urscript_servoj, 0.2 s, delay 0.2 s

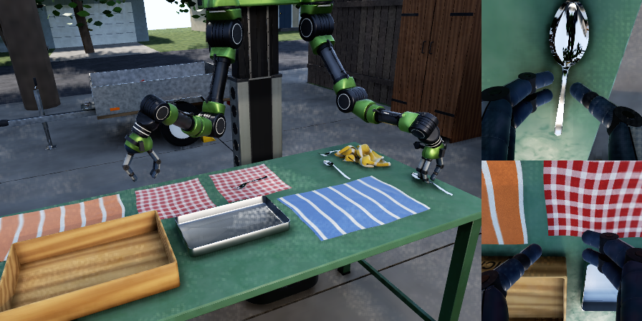R joints 52 19 103 -21 -87 -152, 378 -659 161, 0 -1 -100, -9 100 -1, 45, tips 0 -32 145, 12 31 147, -12 31 147. L joints 9 33 57 -40 -85 -97, 657 379 29, 0 0 -100, 1 100 0, 18, tips 0 18 145, 12 -17 146, -12 -17 146. Torso joints 638. Base. Camera 1563 -764 673, -86 34 -39, 39 92 -5
servoj([0.9030, 0.3246, 1.8033, -0.3606, -1.5123, -2.6560]) # right
rq_move(163) # right
set_thumb([0.000, -0.032, 0.145]) # right
set_index([0.012, 0.031, 0.147]) # right
set_middle([-0.012, 0.031, 0.147]) # right
servoj([0.1513, 0.5815, 1.0009, -0.6934, -1.4750, -1.6962]) # left
rq_move(218) # left
set_thumb([0.000, 0.018, 0.145]) # left
set_index([0.012, -0.017, 0.146]) # left
set_middle([-0.012, -0.017, 0.146]) # left
set_torso([0.638])
set_base([0.000, 0.000, 0.0000])

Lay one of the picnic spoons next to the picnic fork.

set_thumb([0.000, -0.032, 0.146]) # right
set_index([0.012, 0.031, 0.146]) # right
set_middle([-0.012, 0.031, 0.146]) # right
servoj([0.1523, 0.5844, 0.9722, -0.6953, -1.4530, -1.6795]) # left
rq_move(219) # left
set_thumb([0.000, 0.017, 0.145]) # left
set_index([0.012, -0.017, 0.147]) # left
set_middle([-0.012, -0.017, 0.147]) # left
